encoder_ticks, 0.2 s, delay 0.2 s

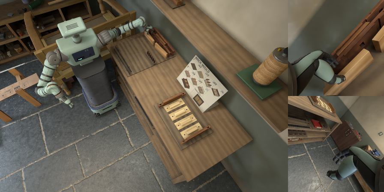R joints 34 51 2 126 97 -119 60, 475 -271 145, 0 0 -100, 94 34 0, 32, tips 13 17 104, 18 62 105, 3 62 105. L joints -34 35 83 102 73 -105 61, 8 746 105, 0 1 -100, -2 -100 -1, 36, tips 12 -15 105, 18 -63 105, 3 -64 105. Torso joints 192. Base. Camera 1315 -55 1388, -43 24 -87, 49 87 0
2432,2626,2076,3482,3147,691,2729,32,13,17,104,18,62,105,3,62,105,1658,2445,2991,3210,2876,848,2746,36,12,-15,105,18,-63,105,3,-64,105,192,0,0,2048

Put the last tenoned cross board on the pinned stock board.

2432,2626,2076,3482,3147,691,2729,32,13,17,104,19,63,105,3,62,105,1672,2424,2969,3205,2841,877,2725,36,13,-15,105,18,-63,105,3,-64,105,192,0,0,2048
